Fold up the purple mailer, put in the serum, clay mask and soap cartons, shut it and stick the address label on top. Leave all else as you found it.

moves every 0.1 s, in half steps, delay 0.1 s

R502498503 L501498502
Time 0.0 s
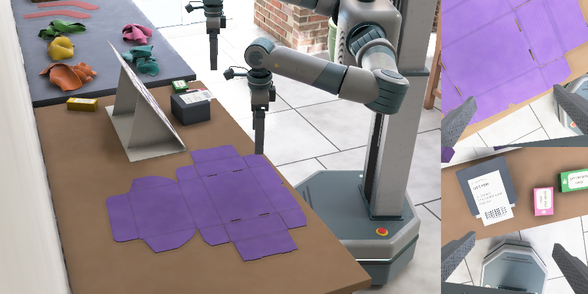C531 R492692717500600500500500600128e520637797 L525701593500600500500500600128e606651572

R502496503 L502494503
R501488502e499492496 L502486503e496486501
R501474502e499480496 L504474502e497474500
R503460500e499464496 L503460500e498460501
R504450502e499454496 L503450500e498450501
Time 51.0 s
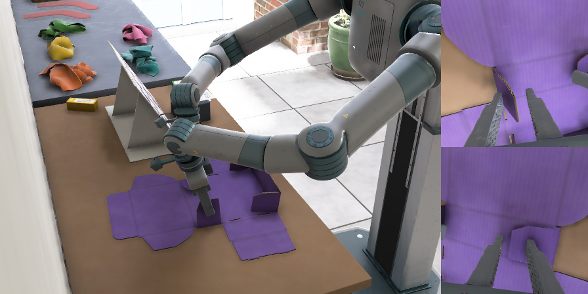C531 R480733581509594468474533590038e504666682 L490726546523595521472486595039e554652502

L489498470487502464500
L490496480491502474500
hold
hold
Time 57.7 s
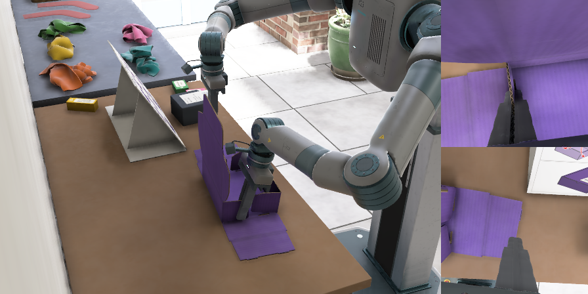C531 R491715644500600499472501596000e510649727 L511734547474596493472500596002e578659483

R500576506
hold
R500508498
hold
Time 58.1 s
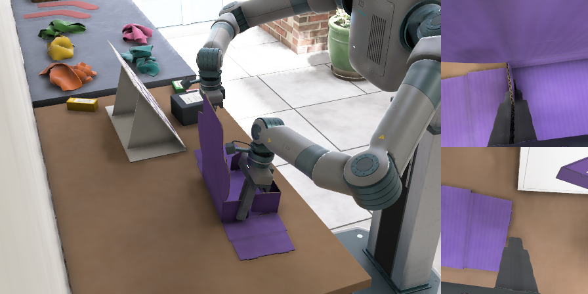C531 R490727646500600500472500596000e512653727 L511734547474596493472500596002e578659483

hold
R504526504500502500500
R510550506500504500500
R510560508
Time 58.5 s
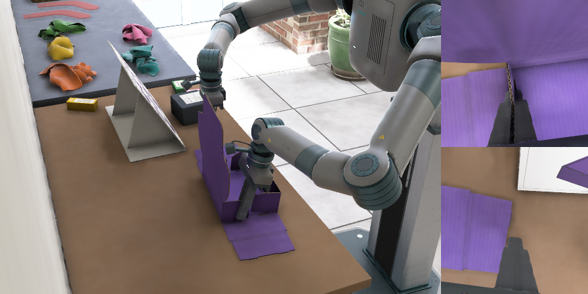C531 R491729646500600500472500596000e512654727 L511734547474596493472500596002e578659483

R506548502
R502528500
hold
R504502488
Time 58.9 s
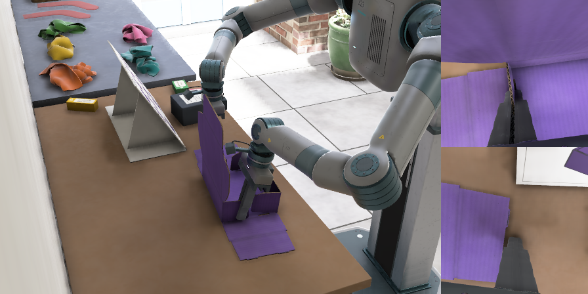C531 R492737647500600500474500596000e514658728 L511734547474596493472500596002e578659483

R505502478
R507502474500500500500e489502478
R506502482498500500500
R504496490484500496500
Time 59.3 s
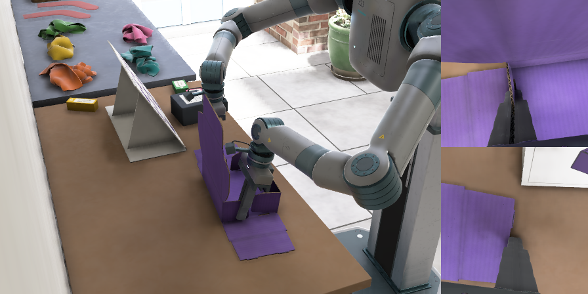C531 R492737645500600501474499597000e513658726 L511734547474596493472500596002e578659483

R504486488470500491500
R506474486458500487500
R505462480454500487500
R507456474452500489500
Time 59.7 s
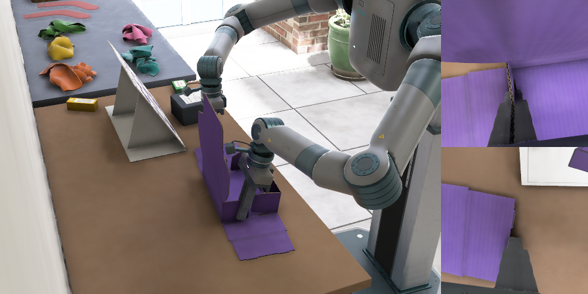C531 R492735644505599485474516595000e516657732 L511734547474596493472500596002e578659483

R507456468452500489512
R509460462454500489500
R511466458454498489515
R509478462460500491500
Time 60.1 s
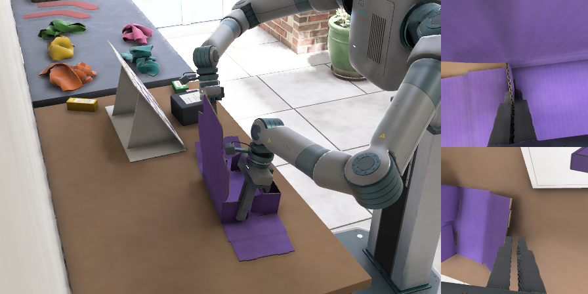C531 R493728641511591459476542588020e523654742 L511734546474596492472500596002e578659483

R505486474466500493500
R502490486478500495500
hold
hold
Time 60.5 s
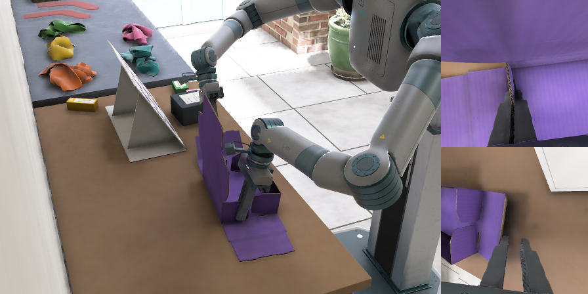C531 R494725637515581444478558578020e527655746 L511734546474596492472500596002e578659483

hold
R505470472510502502525
R511444446516502504540
R516440414510502504532
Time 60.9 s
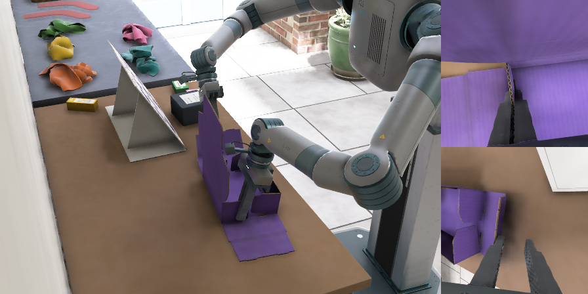C531 R495721633514583446478556580060e525655744 L511734546474596492472500596002e578659483

R516462400496500500508
R517492392488500496500e468532437
R517510392486500496494
R515516396
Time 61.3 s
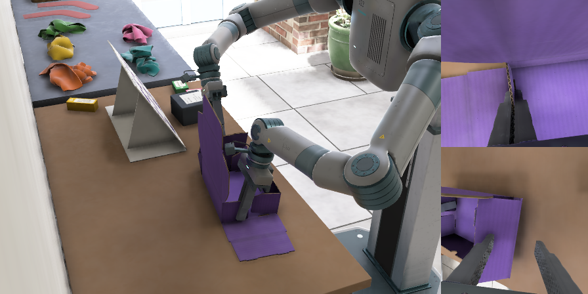C531 R497717619515582444479558579068e520657736 L511734546474596492472500596002e578659483

R514516408496502500492
R510510420506502502500
R508512434516502504497
R505520454528500507500
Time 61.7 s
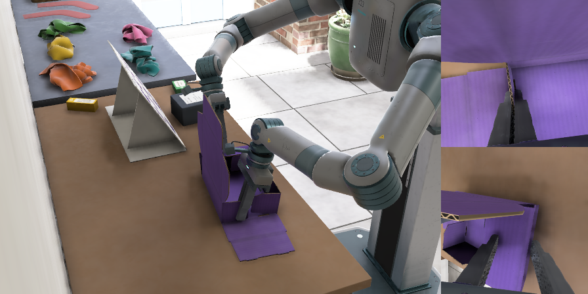C531 R500719603515581444479558578052e515663724 L511734546474596492472500596002e578659483

R503534474536500511491
R502544486542500513500
R502550496544500513489
R500558504546500511500
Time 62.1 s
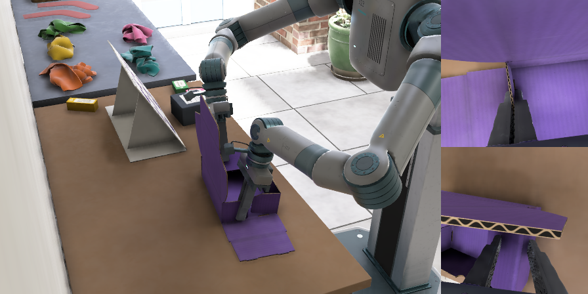C531 R500723600509594466476535590035e507662707 L511734546474596492471500596002e578659483

R502558502544500511493
R500552506544502511500
R502544504540502515495e482496412
R500528504525502523500
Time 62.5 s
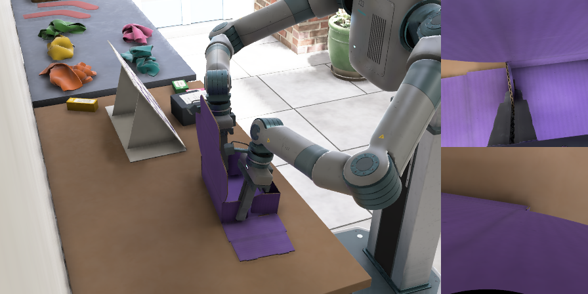C531 R499731601502600492474508596027e503661691 L511734546474596492471500596002e578659483

R500512502507502532495
R498502504495502538500
R498498502489500540494
R498496502487500542500
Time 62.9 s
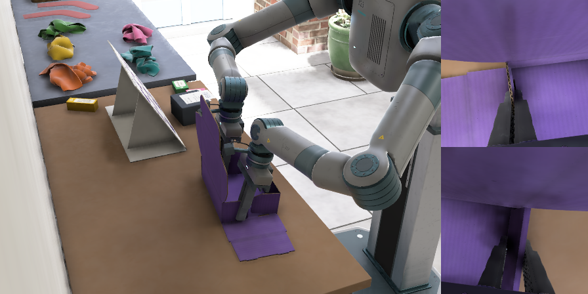C531 R499732602481598495474500597019e503661689 L511735546474596492471500596002e578659483

R498494500487500542500
R498494500487500542500
R498494500489500542500
R498496502489500542500e516526504
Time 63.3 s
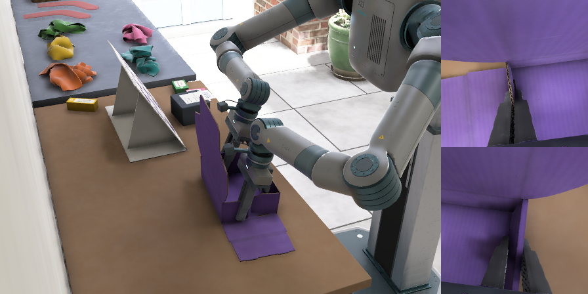C531 R498731602457590488474500597018e505666691 L511735546474596492472500596002e578659483

R496496502489500542500
R496498502489500542500
R496500504489500542500
R496500504489502542500e522536495
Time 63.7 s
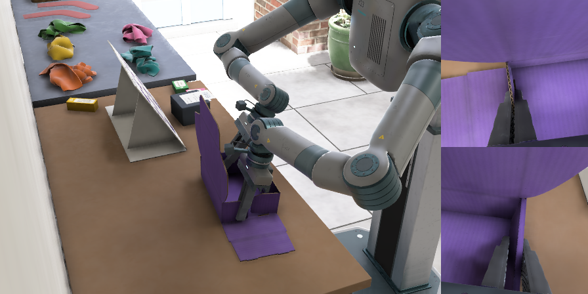C531 R497730602436575483474500597018e509671691 L511735546474596492472500596002e578659483

R498502506489502542500
R498502506493502532500
R498502506496500520500
R498500504
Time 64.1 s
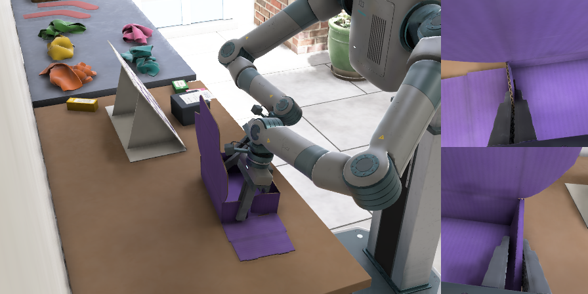C531 R497730602423560480474500597018e511675691 L511735546474596492472500596002e578659483

hold
hold
R500500500500500500500 L500500500500500500500
hold
hold
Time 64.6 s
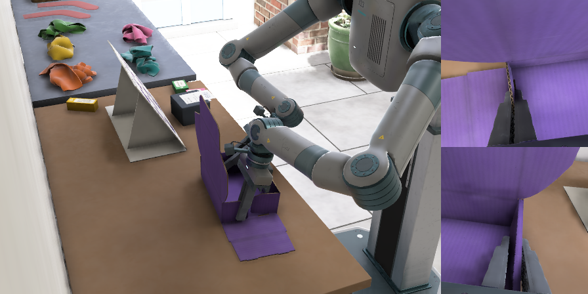C531 R497731602422559479474500597017e512676691 L511735546474596492472500596002e578659483

hold
hold
R502498504496502512500 L502512500
R500498504494502520500 L504522498500502498500
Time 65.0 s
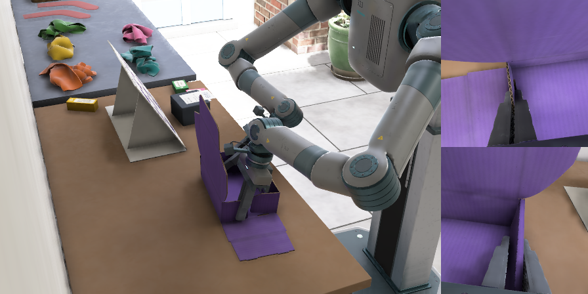C531 R497730602422559479474500597018e512676691 L511734546474596493472500596002e578659483

R486500500494502520500 L504524498
R468500495e496496496 L504524498500500498500
R468502493
hold
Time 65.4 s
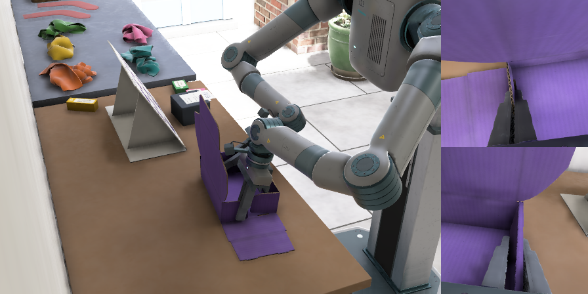C531 R495730602416550478475500597018e514678690 L511735546474596493473500596002e578659483

R492500498
hold
hold
R498500500502500500491
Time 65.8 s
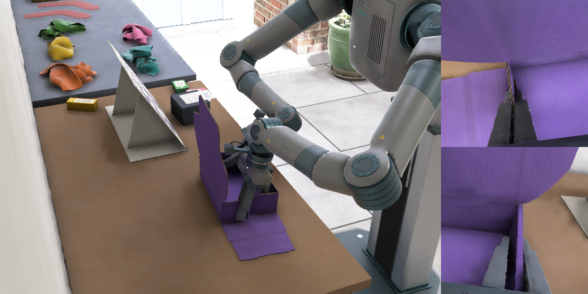C531 R493730602416550478475501597018e513677690 L511735546474596493472500596002e578659483

R498500500502500500491
R500500498500500500494
R498500498500504500495
R498500500500504500500
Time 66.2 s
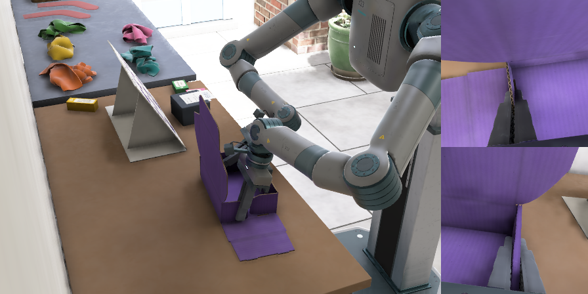C531 R493730602417550477473500596009e512677691 L511735546474596492472500596002e578659483

hold
hold
L506524500500502498520
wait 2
R500500498
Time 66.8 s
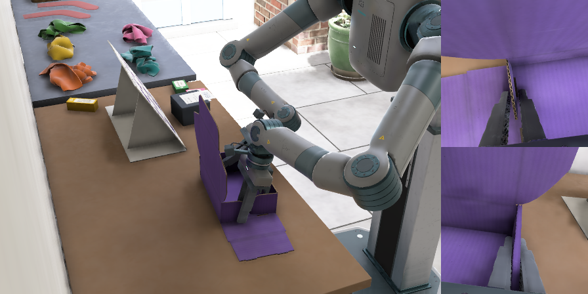C531 R493730602416550477473500596009e512677691 L511735546475596493472500596020e578659483

L502516500
hold
L504492500
L510450502
L514404502e492454482
L518370498e489434474
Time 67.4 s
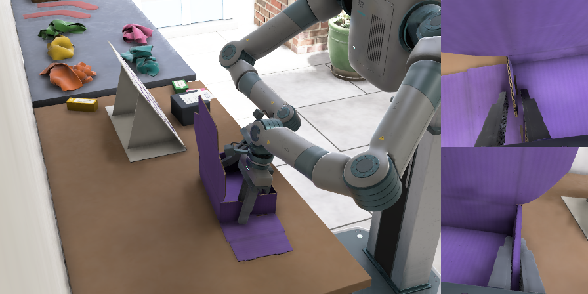C531 R492730602416550478474500597009e513677691 L512734546475597493473500596022e578659483

L527386473502500494491
L538428437504500482500
L548468401507500472494
L551494381509500468500
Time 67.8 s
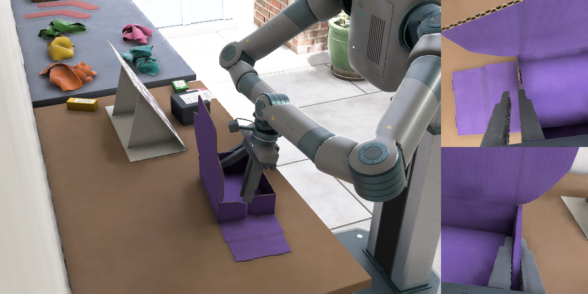C531 R492730602416550478475500597009e513677690 L517715540480598494473500596004e582646474

L553512377509500470495
L549528379507500474500
L543550387506500482500
L536570397e559504479
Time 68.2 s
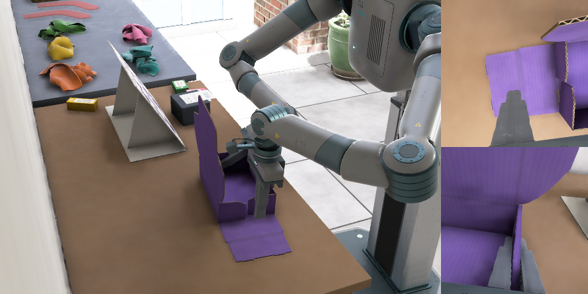C531 R492730602416550478475500597009e513677690 L525717519497600499473500596000e595642467

L528568419e546504485
L517544454498500500500e524504493
L508518482
hold
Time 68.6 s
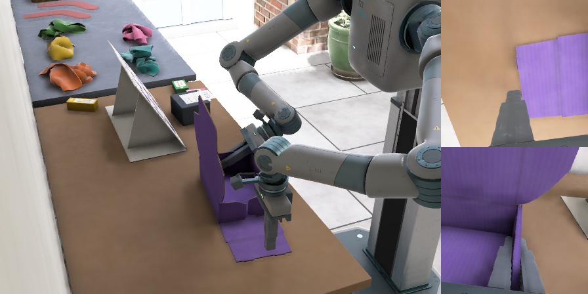C531 R493730601416550478475500597009e513677690 L529727506500600501473499596000e602643465

hold
hold
hold
hold
L500496504
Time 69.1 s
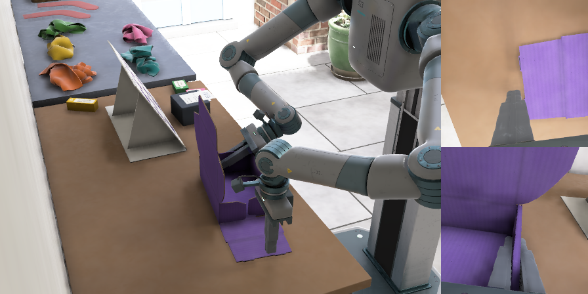C531 R493730601416550478475500597009e513677690 L529728506500600500473500596000e602643465

hold
hold
hold
L494524500500502500500
L488548498500504500500
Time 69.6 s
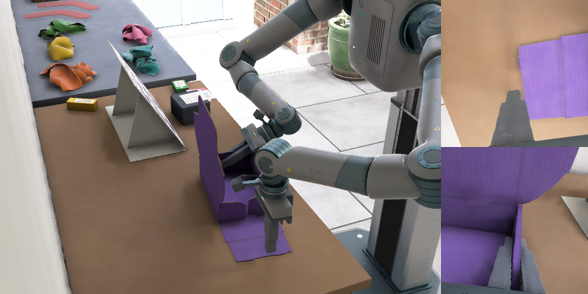C531 R492730601416550478475500597009e513677690 L529728506500600500473500596000e602643465

L488560498
L494548500
L500528502
L500510504
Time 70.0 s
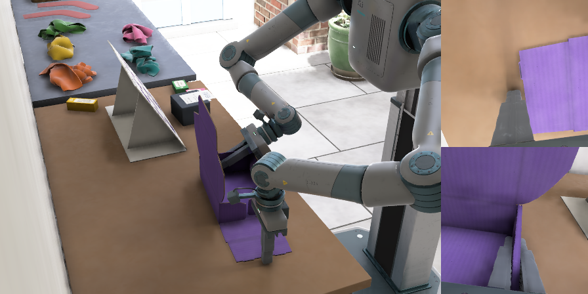C531 R492730601416550478475500597009e513677690 L527736505500600500475500597000e600647467

L498502514
L495502524
L495502526
L496500520502500502500
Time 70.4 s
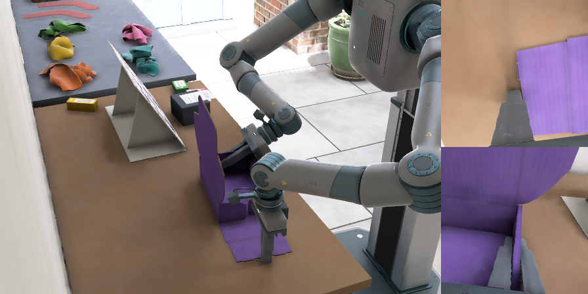C531 R493730601416550478475500597009e513677690 L527737507500600499475501597000e598648467

L500494514516500504500
L500486514532500507500
L498474516544500511500
L496462518546500513500
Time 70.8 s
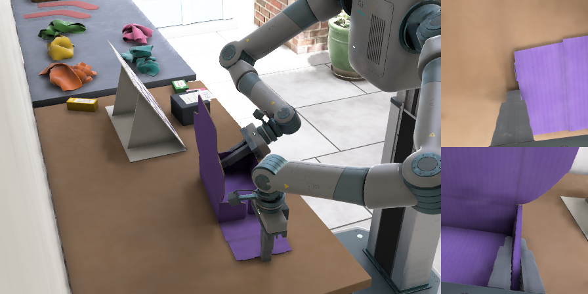C531 R492730602416550478475500597009e513677691 L527736508498600509475491596000e601648466

L495456524546500515500
L493454532546500513512
L491458536546500513500
L491466542544500513515
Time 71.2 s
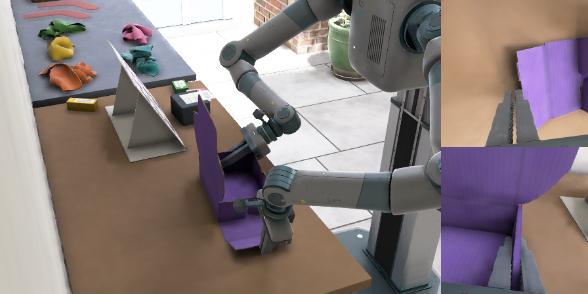C531 R492730603416550478475500597009e513677691 L526729510491593535476464590010e610646463

L491480536540500511500e518510500
L495486524532500509500
L496490514522500507500
hold
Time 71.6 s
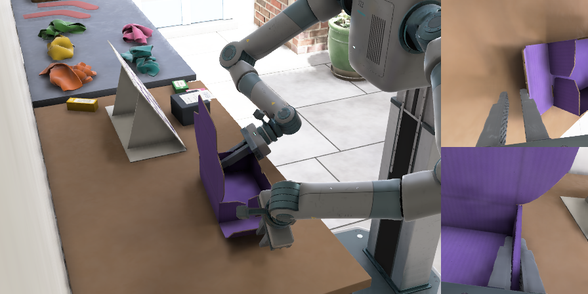C531 R492730602416550478475500597009e513677691 L525726515486583554479444580020e615646463

L500496506
hold
hold
L493468526490500496525
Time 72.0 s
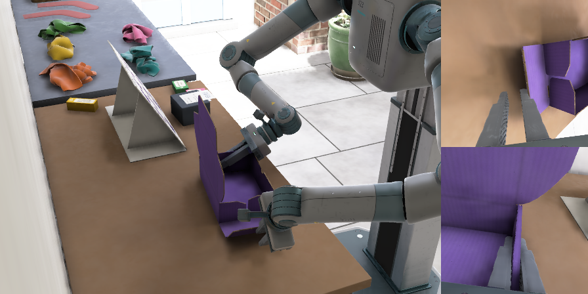C531 R492730602416550478475500597009e513677690 L525725515485581557480441578020e616647463

L483442550484500494540
L472438579490500498529
L468462595504500502508
L464490603512500504500
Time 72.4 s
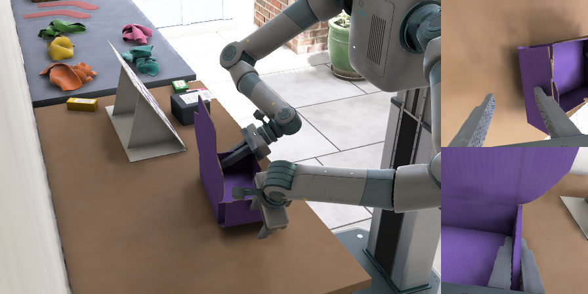C531 R492730602416550479476500597009e513677690 L521717526486584553479445581068e610645463

L463508605514500504494
L462514599
L466514589502498500493e443528529
L472510577492498498500e439514527
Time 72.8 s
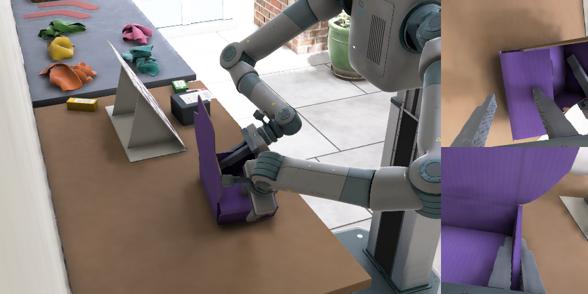C531 R492730602416549480476500597009e513678690 L516719540485580558480440577054e604650467

L476510563484498496496e433504528
L485518544472500493500
L493532524464500491492
L498540508456500489500
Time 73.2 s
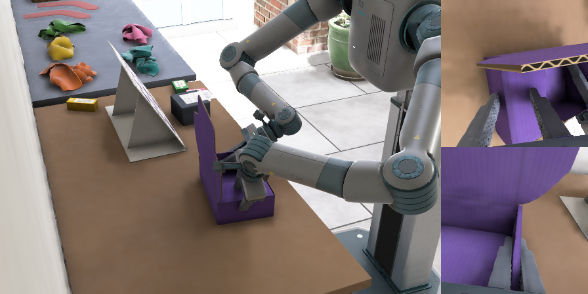C531 R492730602416549479476500597009e513678690 L512721550487586549478449583045e593652471

L500546504456500489490
L502550500456500489490
L502550500456500489492
L504546496456500489500
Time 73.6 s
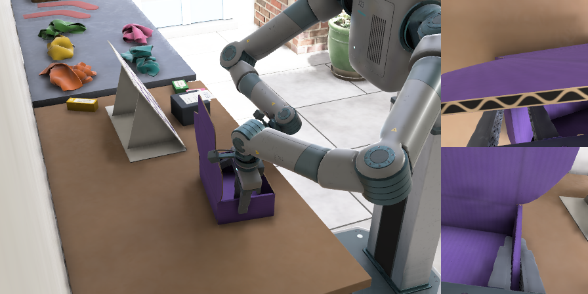C531 R492730602416549479476500597009e513677690 L512728549494598521475479595030e578650479

L502538498458498491494
L498526494468498507495
L492510494479498525493e496502504
L486504492487498540500
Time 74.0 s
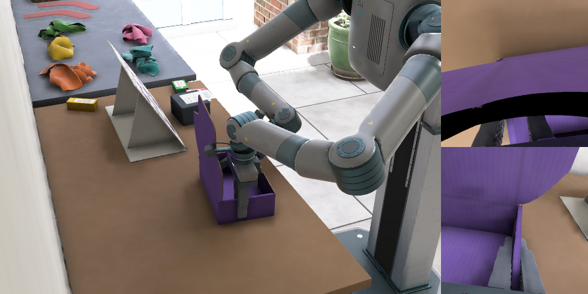C531 R492730602416549479476500597009e513678690 L511731548493600499475499597026e570651485

L480500488489498546490
L478498489487498546500
L476496489485498546500
L478496489485498546500
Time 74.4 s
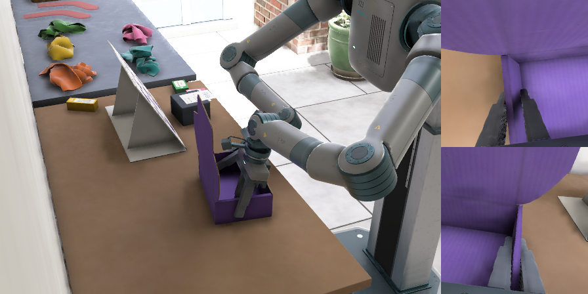C531 R492730602415549481478499598009e513678689 L509731547468595493475499597020e575653482

L478496489485498548500
L478498487485498548500
L478498487485498546500e532542501
L478500487485498546496e528542505
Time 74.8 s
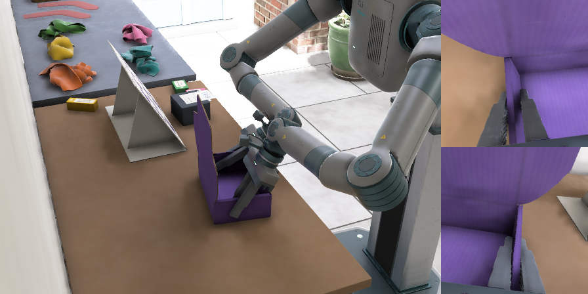C531 R492730602415549481478499598009e513678689 L505730546447584488475499597018e580657481

L480500486485498546490
L480502486485498546500
L480504490485496542508
L486502492489496528500
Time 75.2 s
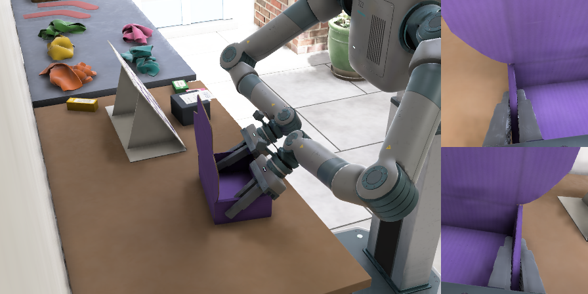C531 R492730602415549480477500597009e513678689 L502729544425564482476499597018e587666482

L494502494
hold
hold
hold
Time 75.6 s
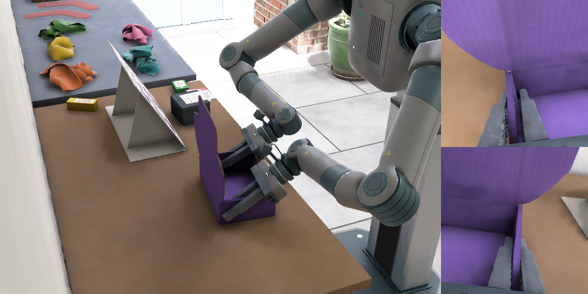C531 R492730601416549478475500597009e513678690 L501730543421558479475500597018e588669483

L502498498500500502500
L502498496500500502482
R500500502
hold
L502498498
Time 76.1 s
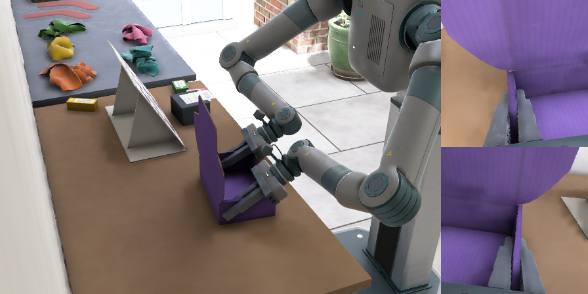C531 R492730601416549478475500597009e513678690 L501730543421558479475500597009e589669483

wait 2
L502508498498500504508
L502516498498500506500
L502522498496500510500
L502526498496500512508
L502524498496500514500
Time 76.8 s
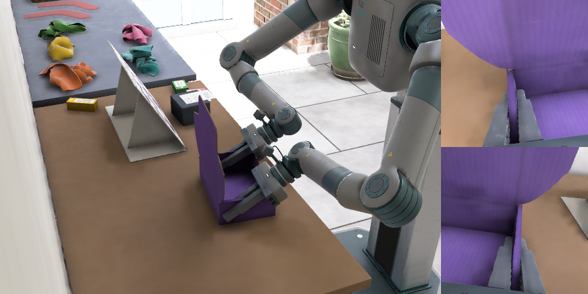C531 R492730601416549478475500597009e513678690 L501731543420556479475500597010e590671483

L502526498494500518500
L502528498493500522500
L502532498493500524500
L502534498493500526500
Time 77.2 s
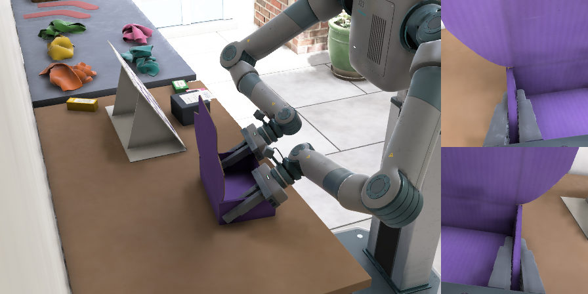C531 R492730601416549478475500597009e513677690 L500732543420556479475500597010e590671484

L504542496
L506548496
hold
hold
